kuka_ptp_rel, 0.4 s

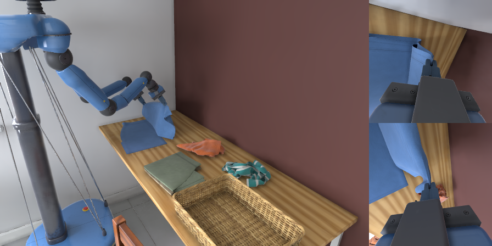R joints -23 30 87 -12 -88 -68, 671 -18 261, 53 0 -85, 85 -3 53, 4. L joints 17 20 84 9 -73 76, 655 353 156, 53 0 -85, 84 6 53, 4. Torso joints 747. Base. Camera 18 -1488 805, 44 81 -39, 88 -48 0

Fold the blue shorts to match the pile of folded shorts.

R: PTP_REL {A1 0.18, A2 0.04, A3 -0.26, A4 0.35, A5 0.59, A6 -0.02}
R: GRIP(0.6)
L: PTP_REL {A1 -0.04, A2 0.23, A3 -0.50, A4 -0.02, A5 0.21, A6 0.00}
L: GRIP(1.3)
